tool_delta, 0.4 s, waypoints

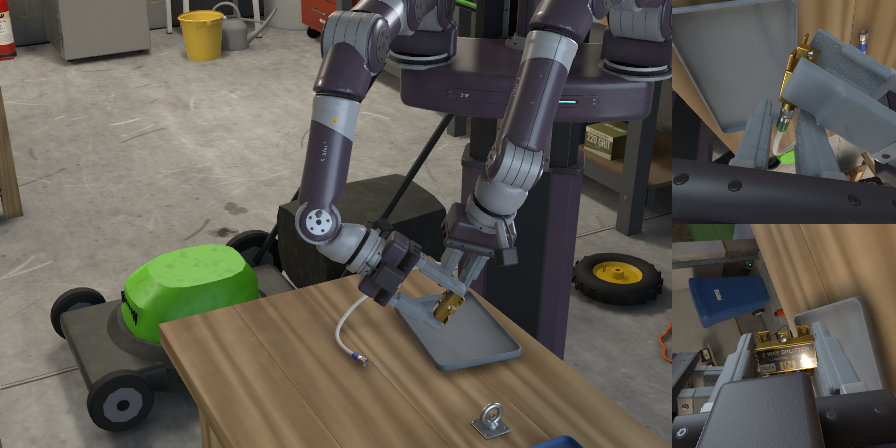R 148 713 1200, 83 53 -18, -54 84 -4, 54. L 166 695 1247, -31 92 25, -95 -30 -7, 25. Camera 818, -1 43 90, 100 2 0

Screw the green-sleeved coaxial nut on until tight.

R500500502500501500490 L500500500493499502501
